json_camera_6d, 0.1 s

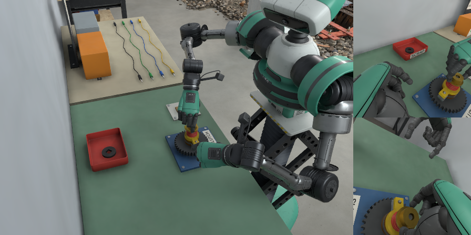R 61 30 1101, 0 76 64, -11 64 -76, 24, tips 15 19 124, 15 73 125, 6 44 74, -10 40 66, -21 39 59. L 99 105 944, 4 13 99, 100 5 -5, 44, tips 15 -6 124, 15 -87 126, 6 -43 74, -10 -40 66, -22 -39 59. Base. Camera 869, 1 -76 -65
{"right": {"position": [0.061, 0.030, 1.101], "rotation": [0.994, 0.071, -0.087, -0.113, 0.640, -0.760], "gripper": 0.024, "thumb": [0.015, 0.019, 0.124], "index": [0.015, 0.073, 0.125], "middle": [0.006, 0.044, 0.074], "ring": [-0.010, 0.040, 0.066], "little": [-0.021, 0.039, 0.059]}, "left": {"position": [0.099, 0.105, 0.944], "rotation": [0.056, -0.990, 0.128, 0.997, 0.050, -0.051], "gripper": 0.044, "thumb": [0.015, -0.006, 0.124], "index": [0.015, -0.087, 0.126], "middle": [0.006, -0.043, 0.074], "ring": [-0.010, -0.040, 0.066], "little": [-0.022, -0.039, 0.059]}, "base": [0.000, 0.000, 0.000]}

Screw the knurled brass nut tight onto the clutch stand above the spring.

{"right": {"position": [0.061, 0.030, 1.101], "rotation": [0.994, 0.071, -0.085, -0.111, 0.641, -0.760], "gripper": 0.019, "thumb": [0.015, 0.023, 0.124], "index": [0.015, 0.068, 0.125], "middle": [0.006, 0.043, 0.074], "ring": [-0.010, 0.040, 0.066], "little": [-0.021, 0.039, 0.059]}, "left": {"position": [0.099, 0.105, 0.944], "rotation": [0.056, -0.990, 0.128, 0.997, 0.050, -0.051], "gripper": 0.044, "thumb": [0.015, -0.006, 0.124], "index": [0.015, -0.088, 0.126], "middle": [0.007, -0.043, 0.074], "ring": [-0.010, -0.040, 0.066], "little": [-0.021, -0.039, 0.059]}, "base": [0.000, 0.000, 0.000]}
